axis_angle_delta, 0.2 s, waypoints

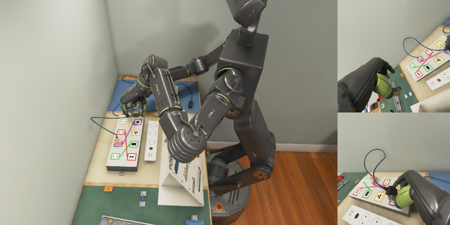R 465 180 902, -27 76 -59, 94 35 1, 10, tips 14 31 124, 15 65 125, 6 45 62, -10 43 56, -22 42 51. L 348 378 1123, -16 18 -97, -94 -34 9, 29, tips 15 -16 124, 15 -77 125, 6 -44 74, -9 -40 66, -21 -39 59. Base. Camera -10 941 1768, 26 -67 -70, -93 -37 1

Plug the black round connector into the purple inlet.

right position: -0.4 0.6 -0.7; gripper: 0.0; thumb: 0.6 3.7 -1.8; index: 0.8 -3.9 -2.0; middle: 0.0 0.0 0.0; ring: -0.1 0.0 0.0; little: 0.1 -0.1 0.1
left position: 0.0 0.0 -0.1; gripper: 3.0; thumb: 0.0 0.0 0.0; index: 0.0 0.0 0.0; middle: 0.0 0.0 0.0; ring: 0.0 0.0 0.1; little: 0.0 0.0 0.0
base: 0.0 0.0 -0.1
